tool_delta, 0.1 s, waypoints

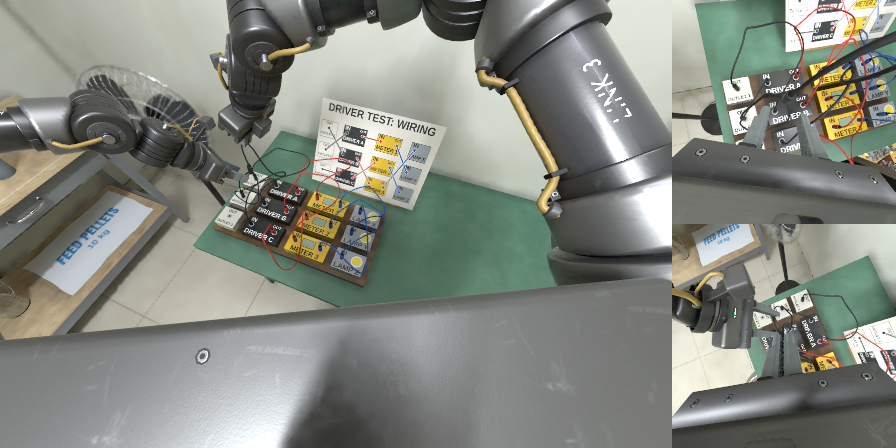R -214 364 432, -42 87 27, 53 0 85, 3. L -274 485 435, 40 84 37, 69 0 -73, 38. Base. Camera 727, 0 87 49, 100 0 0

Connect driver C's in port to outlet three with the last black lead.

R500500500500501501497 L512501508499499500494
